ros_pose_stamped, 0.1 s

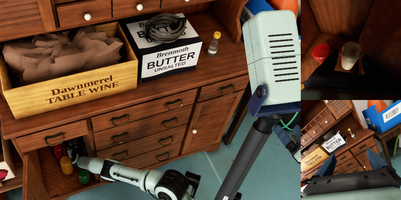R 207 -131 856, 71 69 -14, 61 -70 -37, 94. L 163 800 136, 60 59 -53, 70 -71 0, 73. Camera -551 139 1763, 58 19 -79, 39 -92 7
right_pose: {position: {x: 0.2067, y: -0.1311, z: 0.8556}, orientation: {x: -0.741, y: -0.143, z: -0.550, w: 0.358}}
right_gripper: {position: 0.0940}
left_pose: {position: {x: 0.1632, y: 0.8002, z: 0.1362}, orientation: {x: -0.810, y: -0.334, z: -0.446, w: 0.182}}
left_gripper: {position: 0.0731}

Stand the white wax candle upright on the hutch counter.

left_pose: {position: {x: 0.1642, y: 0.8013, z: 0.1354}, orientation: {x: -0.810, y: -0.332, z: -0.447, w: 0.182}}
